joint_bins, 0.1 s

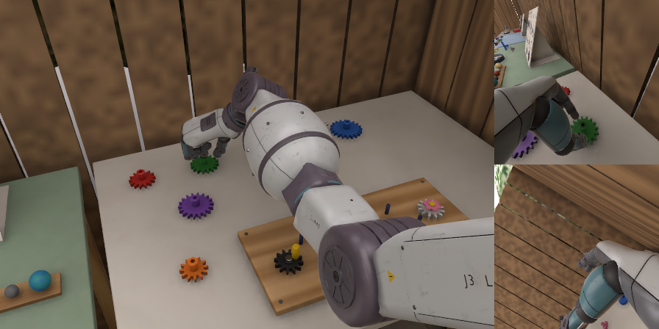R joints 7 15 -6 116 -108 27 -140, 623 -74 348, 30 95 10, 95 -30 6, 119, tips 21 -14 152, 30 130 154, 6 130 155. L joints 42 12 0 58 -26 -70 95, 848 477 51, 39 -2 -92, -3 -100 1, 18, tips 21 -31 153, 23 -85 155, 9 -54 93. Torso joints 568. Camera 8 508 667, 78 -12 -62, -17 -98 -2

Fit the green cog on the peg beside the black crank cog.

128 128 128 128 128 128 128 255 128 128 128 128 128 128 128 128 128 129 128 128 127 128 129 128 38 128 128 128 128 128 128 128 128 128 128
